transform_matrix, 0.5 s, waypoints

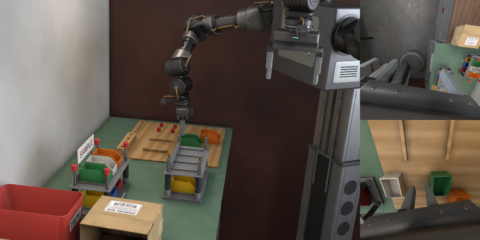R 369 -430 101, -5 2 -100, -34 -94 0, 24. L 400 370 546, 0 0 -100, 76 -65 0, 110. Base. Camera 1140 1410 840, -36 -87 -33, -93 37 4
right matrix: 0.940 -0.336 -0.052 0.369 -0.335 -0.942 0.023 -0.430 -0.057 -0.004 -0.998 0.101; gripper: 0.024
left matrix: 0.647 0.763 -0.004 0.400 0.763 -0.647 -0.001 0.370 -0.003 -0.003 -1.000 0.546; gripper: 0.110
base: 0.000 0.000 0.000

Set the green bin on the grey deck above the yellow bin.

right matrix: 0.862 -0.504 -0.057 0.325 -0.503 -0.864 0.036 -0.453 -0.068 -0.002 -0.998 0.090
left matrix: 0.647 0.763 -0.004 0.400 0.763 -0.647 0.000 0.369 -0.002 -0.003 -1.000 0.546
